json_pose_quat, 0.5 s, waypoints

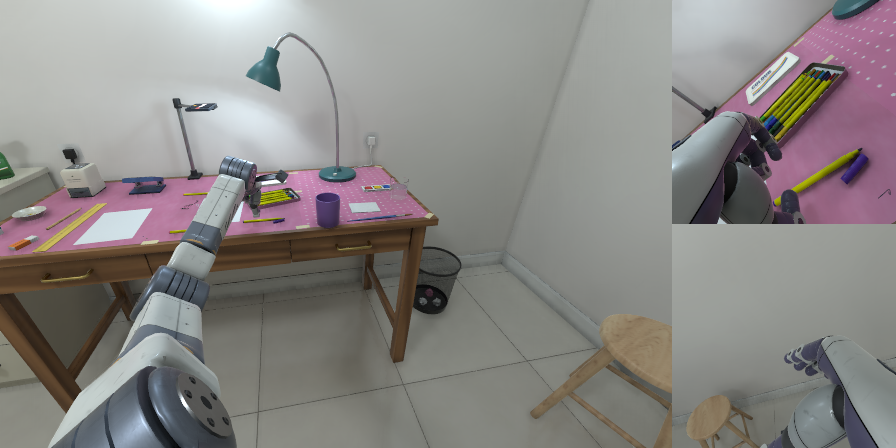R 406 -423 399, 68 44 -58, 58 -81 6, 96, tips 15 -12 123, 21 106 124, 4 106 125, -13 107 122, -28 104 102. L 455 840 49, 11 19 -97, -51 -83 -22, 20, tips 17 -23 106, 17 -71 108, 6 -44 74, -10 -40 66, -22 -39 60. Base. Head 49 29. Camera 109 69 442, 57 66 -48, 76 -65 0
{"right": {"position": [0.406, -0.423, 0.399], "rotation": [0.114, -0.842, -0.286, -0.443], "gripper": 0.096, "thumb": [0.015, -0.012, 0.123], "index": [0.021, 0.106, 0.124], "middle": [0.004, 0.106, 0.125], "ring": [-0.013, 0.107, 0.122], "little": [-0.028, 0.104, 0.102]}, "left": {"position": [0.455, 0.840, 0.049], "rotation": [0.109, -0.957, 0.268, -0.029], "gripper": 0.020, "thumb": [0.017, -0.023, 0.106], "index": [0.017, -0.071, 0.108], "middle": [0.006, -0.044, 0.074], "ring": [-0.010, -0.040, 0.066], "little": [-0.022, -0.039, 0.060]}, "base": [0.000, 0.000, 0.000], "head": [0.858, 0.501]}

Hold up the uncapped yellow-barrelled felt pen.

{"right": {"position": [0.407, -0.423, 0.399]}, "left": {"position": [0.468, 0.850, 0.003], "rotation": [0.001, -0.967, 0.256, -0.004], "little": [-0.021, -0.039, 0.060]}}
